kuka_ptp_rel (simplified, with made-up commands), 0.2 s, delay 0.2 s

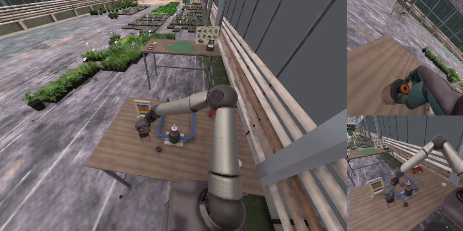R joints -3 55 50 93 -21 23 -40, 443 403 108, 0 0 -100, 6 100 0, 13, tips 17 28 124, 17 67 125, 6 45 62, -10 43 56, -22 42 51. Torso joints 745. Base. Camera 21 161 778, 66 5 -75, 8 -100 0

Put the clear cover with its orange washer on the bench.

PTP_REL {A1 0.14, A2 0.30, A3 0.29, A4 -0.22, A5 -0.10, A6 0.44, A7 -0.49}
GRIP(14.3)
SET_thumb({thumb_x -0.1, thumb_y -12.2, thumb_z 3.0})
SET_index({index_x -0.3, index_y 12.1, index_z 3.0})
